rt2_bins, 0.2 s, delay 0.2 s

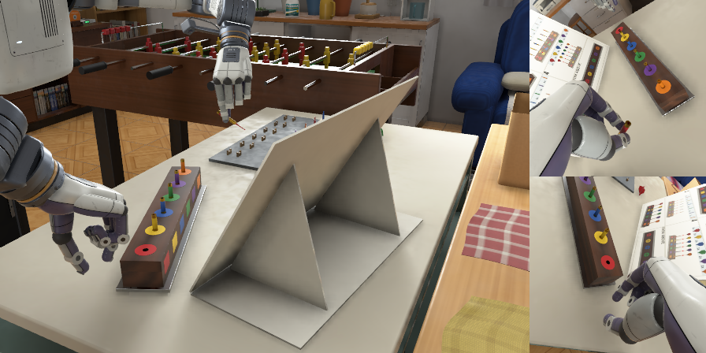R 470 -383 93, 0 1 -100, 45 89 0, 10, tips 15 29 124, 15 64 125, 6 43 74, -10 40 66, -22 39 60. L 481 101 150, 1 -1 -100, -21 98 -1, 0, tips 15 -37 125, 16 -55 126, 7 -44 66, -10 -41 59, -22 -40 54. Base. Camera 833 -863 448, -25 88 -40, 96 27 0

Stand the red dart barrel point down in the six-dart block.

0 128 128 128 128 128 128 230 128 128 128 128 128 128 128 128 128 128 128 128 128 128 128 129 92 128 121 149 142 255 128 128 128 128 128 128 128 128 128 128 128 128 128 128 128 128 128 128
